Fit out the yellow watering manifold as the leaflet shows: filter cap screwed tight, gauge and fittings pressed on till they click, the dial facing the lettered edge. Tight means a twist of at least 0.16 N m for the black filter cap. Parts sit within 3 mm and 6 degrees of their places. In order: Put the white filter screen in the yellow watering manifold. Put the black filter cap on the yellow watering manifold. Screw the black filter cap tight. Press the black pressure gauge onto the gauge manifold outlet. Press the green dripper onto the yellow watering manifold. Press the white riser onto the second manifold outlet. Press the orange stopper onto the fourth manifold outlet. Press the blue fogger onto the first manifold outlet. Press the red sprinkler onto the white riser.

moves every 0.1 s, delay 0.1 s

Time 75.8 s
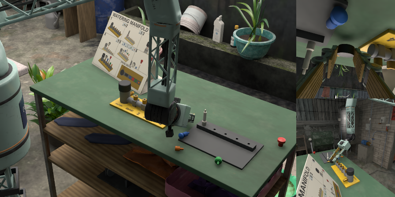C531 R537730601531558575408500538040e502563540

R484468514487496514500
R484476515486496515500
R483479515486496515500
R483481515487496514500
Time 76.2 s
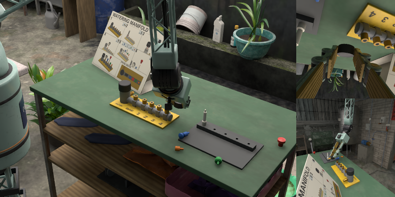C531 R531716607517573566407490536040e492538555

R484484515487497513500
R484487515488497513500
R484488515489497512500
R483490515489497512500
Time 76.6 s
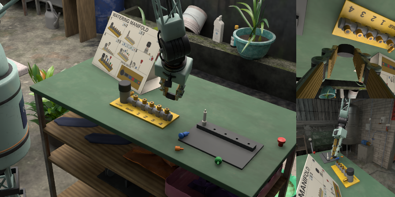C531 R524709613501585552409479536040e485525570

R482490516489498511500
R481491517488498512500
R480492518488497513500
R479492519487497514500
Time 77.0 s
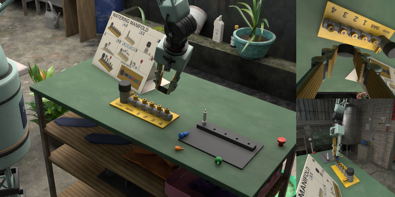C531 R517705619486591539412470537040e480520584

R478494519486497515500
R477495520486497516500
R478498519485496516500
R478499518485496516500
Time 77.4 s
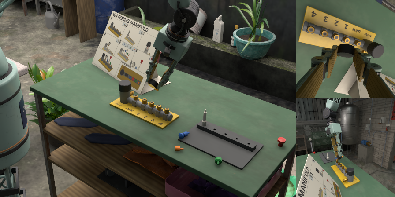C531 R509702626469592524417462540040e479521599

R479501518485497516500
R481503516486497516500
R483506514486497516500
R485509513486497515500
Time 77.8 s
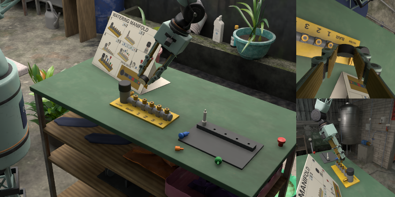C531 R499702634447585501425453546040e483530615

R486512512487497514500
R489515509491498511500
R493517506495499507500
R496512502
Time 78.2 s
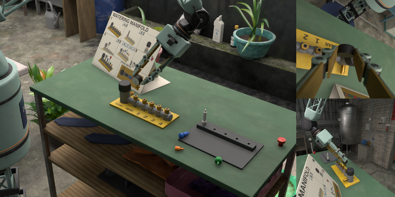C531 R494706639433573485432448552040e489546628

hold
hold
hold
R500502500
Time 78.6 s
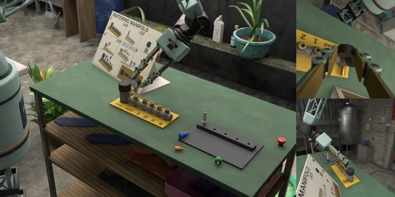C531 R493709640431571484433447553040e490551629

R500505500
R499507500
R499507500
R499507500500499499500
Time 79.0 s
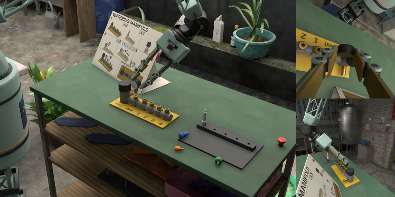C531 R492710640431571484434447553040e491552630

R500507500
R500506500
R500506500
R500507500500501499500
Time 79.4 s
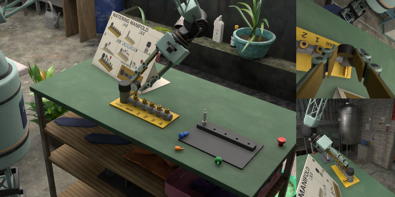C531 R492713640432571483433448552040e491554631

R500507500
R499507500
R499506500
R498507500
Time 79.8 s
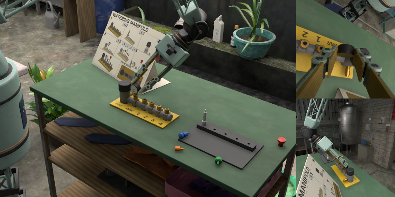C531 R492716640432571484433448553040e492555631

R498509500
hold
R498507499
R499504500
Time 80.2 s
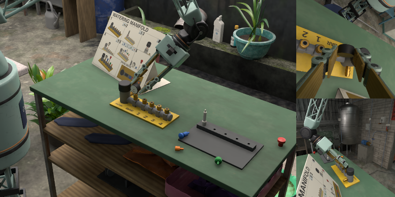C531 R492716640431571483433448553040e493556631

R500500500
R500498500
hold
hold
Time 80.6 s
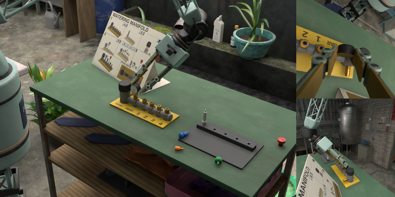C531 R492716640432571484433448553040e492555631

R500498500500499500514
hold
hold
hold
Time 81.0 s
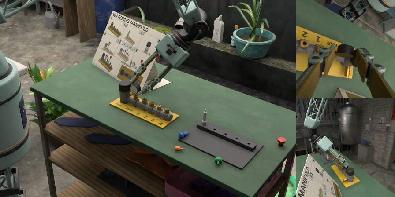C531 R492715640432571484433448553055e492555630

R503498501
R507493502
R514487499501497500500
R519482493503492499500
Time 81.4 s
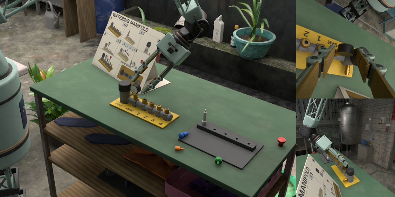C531 R494713640432571483432448552055e492554630

R522482487506488498507
R521488482507485497500
R520494477508483496512
R521496474508482496500
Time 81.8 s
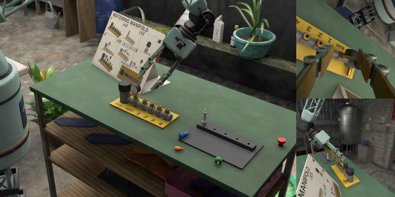C531 R503707634438575479423446535065e490549628

R523496470507482496500
R525498468507482496500
R526499465507482495500
R527500461507482495500
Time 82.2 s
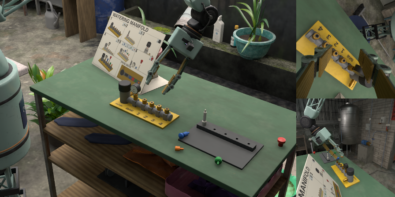C531 R512706622447581474415447508068e489544622

R529502460507482495500
R530503459508482495500
R530503457508482495500
R530503455507482495500
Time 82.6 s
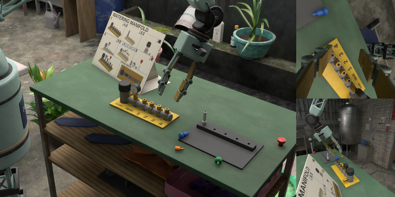C531 R524707605459587473414453480068e490540612

R530505456507482495500
R531506455507482494500
R531506454507482494500
R530506455507482494500
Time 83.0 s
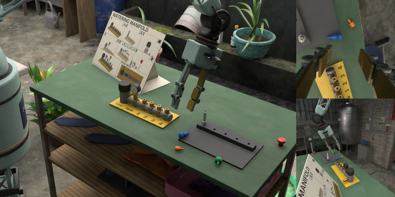C531 R535708589468591474419460457068e491537599

R529507456508482494500
R528508458508482495500
R527508458508482495500
R526509460507482494500
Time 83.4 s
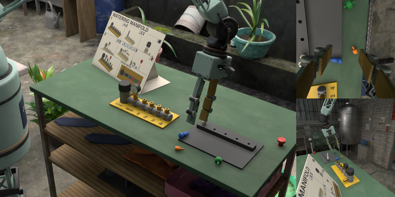C531 R549711569481596480433472431068e492537585

R524509462507482494500
R523510465508483494500
R521510468508483495500
R519510471508483495500
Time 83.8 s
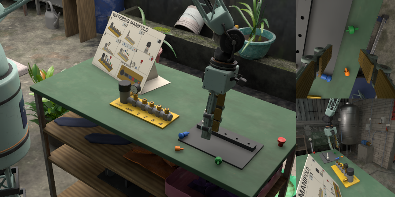C531 R558715556489598486449483416068e494539570

R517511475508483494500
R514513477508484494500
R511513481506487495500
R508513488504492497500
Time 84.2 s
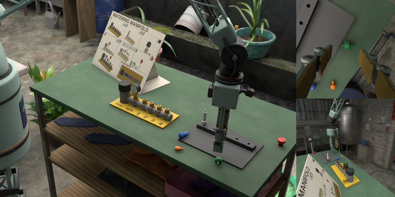C531 R565720544498600497473497404068e495542558

R504510494502496498500
R502505497
hold
hold
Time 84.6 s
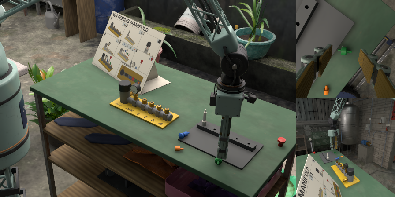C531 R567723541500600500478500402068e496545553

hold
R499505501500500500484
R500511501
R500519501
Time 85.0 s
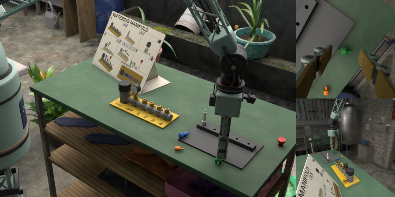C531 R567724542500600500478500402068e496545553

R501522501
R500522501
R500519500
R500512500
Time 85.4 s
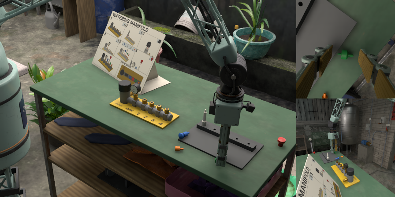C531 R567733542499600500478500402061e499552553

R500508500
hold
R500501500
hold
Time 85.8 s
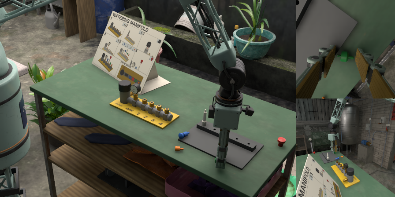C531 R567736542500600500478500402052e500554553

R500500500500500500460
R500500500500500500460
R500500500500500500460
R500500500500500500460
R500500500500500500490
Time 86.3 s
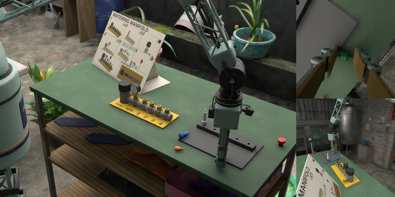C531 R567736542500600500478500402041e500554553

R500500500500500500490
R500500500500500500490
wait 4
R500496500
R501492501
R503489506
R506491512
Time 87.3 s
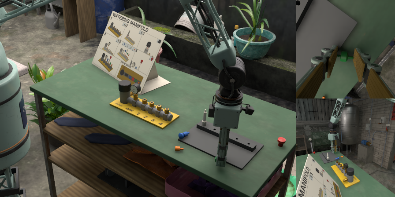C531 R567734542500600500478500402041e500553553

R509494517
R510496519
R511497519
R510498520
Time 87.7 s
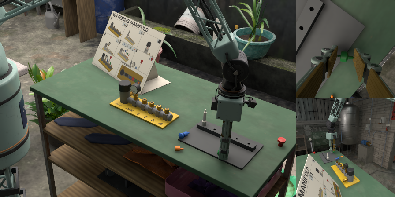C531 R570731548500600500478500402041e500552557

R510498520
R510499518
R508503514
R505508509
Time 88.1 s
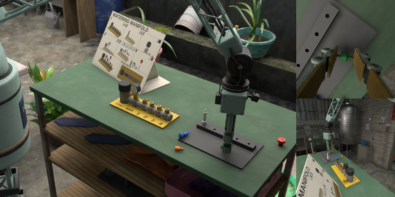C531 R574730556500600500478499402041e501554563

R502509503501500499500
R500506500
R500503500
hold
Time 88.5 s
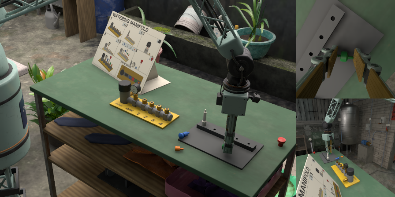C531 R576733558500600500478500402041e503556564

R500500500
hold
R500500500500500500513
hold
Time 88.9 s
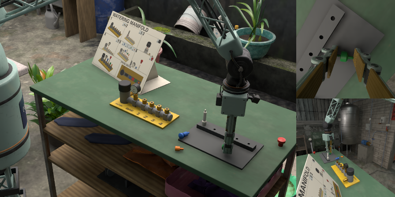C531 R576734558500600500478500402041e503556564

hold
hold
R500499500
R500494500
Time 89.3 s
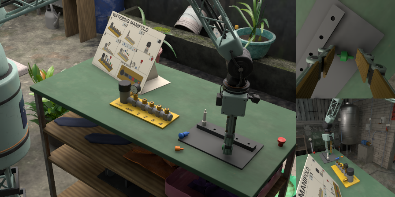C531 R576734558500600500478500402054e503556564

R500487500499499501500
R500483501498496503500
R500483502496491506500
R500489503495487509500
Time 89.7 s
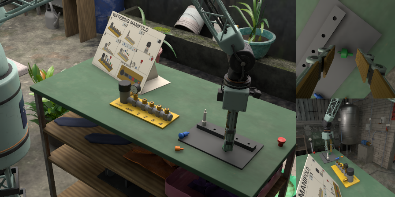C531 R576728559498600499482498402054e502554565

R500494504494486511500
R500497505493485511500
R500496505492485511500
R500496505492485510500
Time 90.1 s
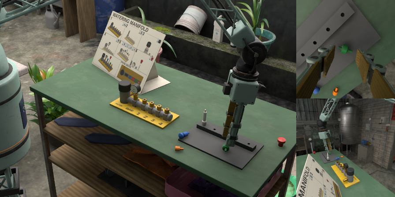C531 R576725560485598489503490401054e504558571

R501498506492485510500
R500498506492484511500
R500498507492484511500
R500498507492484511500
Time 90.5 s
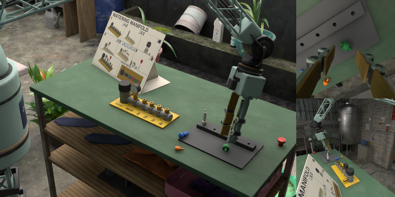C531 R576724562477595478524483404054e507566579

R499499507493485510500
R500500507492485510500
R500500507492484510500
R501500508492484511500
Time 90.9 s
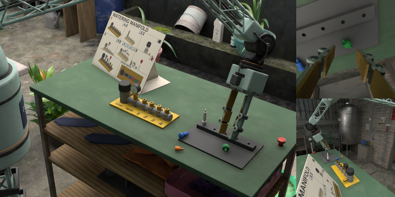C531 R576723565470587462549480415054e510574588

R500499507492484511500
R500500507492485510500
R500500507492484510497
R501501506492484510500
